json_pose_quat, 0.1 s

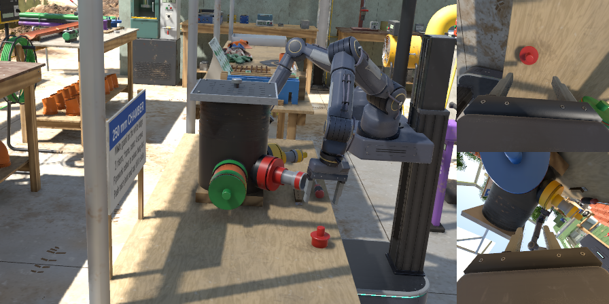R 507 -45 865, 0 100 0, -77 0 -64, 43. L 324 655 805, 12 -5 -99, 97 21 10, 82. Base. Camera 543 2186 1420, 4 -95 -30, -100 -6 4
{"right": {"position": [0.507, -0.045, 0.865], "rotation": [0.641, -0.639, 0.300, 0.301], "gripper": 0.043}, "left": {"position": [0.324, 0.655, 0.805], "rotation": [0.063, 0.628, 0.775, 0.016], "gripper": 0.082}, "base": [0.000, 0.000, 0.000]}

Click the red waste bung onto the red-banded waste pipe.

{"right": {"position": [0.506, -0.045, 0.866], "rotation": [0.641, -0.640, 0.299, 0.300]}, "left": {"position": [0.318, 0.668, 0.800], "rotation": [0.011, 0.616, 0.788, 0.002]}}
